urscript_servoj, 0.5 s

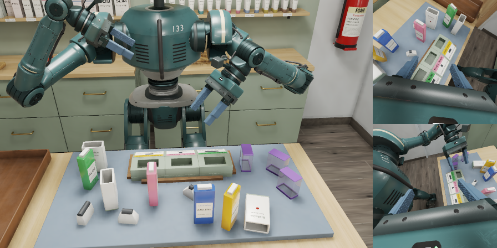R joints 63 39 -16 129 -63 90 -3, 293 -86 360, -4 82 -57, 100 5 0, 110. L joints 55 51 -38 122 -90 78 -10, 424 114 209, 23 -64 -73, -94 -34 1, 80. Torso joints 386. Base. Camera 1181 24 640, -85 5 -52, 6 100 0
servoj([1.0990, 0.6870, -0.2839, 2.2577, -1.1049, 1.5676, -0.0535]) # right
rq_move(0) # right
servoj([0.9521, 0.8914, -0.6716, 2.1345, -1.5682, 1.3541, -0.1667]) # left
rq_move(70) # left
set_torso([0.386])
set_base([0.000, 0.000, 0.0000])

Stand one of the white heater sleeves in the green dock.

servoj([1.0977, 0.6869, -0.2831, 2.2575, -1.1045, 1.5672, -0.0544]) # right
servoj([1.1648, 0.4820, -0.8720, 1.7419, -1.7134, 1.4144, -0.2224]) # left
set_base([0.000, 0.000, -0.0001])
